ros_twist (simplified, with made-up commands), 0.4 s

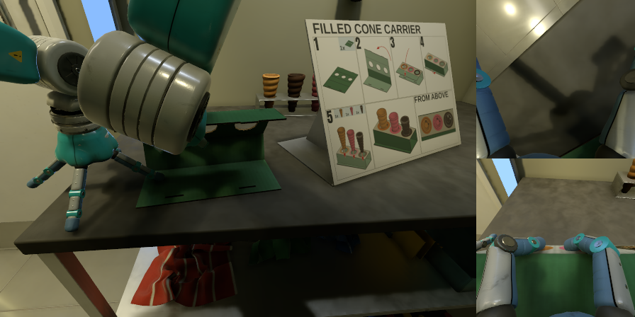R 494 -131 103, 84 -29 -47, -54 -56 -63, 29, tips 0 -26 120, 23 0 119, 0 17 117, -17 0 118. L 539 23 -6, 5 7 -100, 94 -35 2, 126, tips 0 105 99, 104 0 100, 0 -104 100, -106 0 98. Base. Head -30 32. Camera 152 -45 244, 74 -43 -52, -51 -86 0

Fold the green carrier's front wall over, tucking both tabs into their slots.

right_twist: {linear: {x: -0.080, y: 0.028, z: -0.014}, angular: {x: 0.02, y: 0.08, z: 0.01}}
right_gripper: {position: 0.031}
right_thumb: {thumb_x: 0.000, thumb_y: 0.001, thumb_z: 0.003}
right_index: {index_x: 0.005, index_y: -0.003, index_z: 0.004}
right_middle: {middle_x: 0.000, middle_y: 0.005, middle_z: 0.005}
right_ring: {ring_x: -0.005, ring_y: 0.000, ring_z: 0.005}
left_twist: {linear: {x: 0.000, y: 0.000, z: 0.000}, angular: {x: 0.00, y: 0.00, z: 0.00}}
left_gripper: {position: 0.126}
left_thumb: {thumb_x: 0.000, thumb_y: 0.000, thumb_z: 0.000}
left_index: {index_x: 0.000, index_y: 0.000, index_z: 0.000}
left_middle: {middle_x: 0.000, middle_y: 0.000, middle_z: 0.000}
left_ring: {ring_x: 0.000, ring_y: 0.000, ring_z: 0.000}
cmd_vel: {linear: {x: 0.000, y: 0.000}, angular: {z: 0.000}}
head: {pan: 0.00, tilt: 0.00}
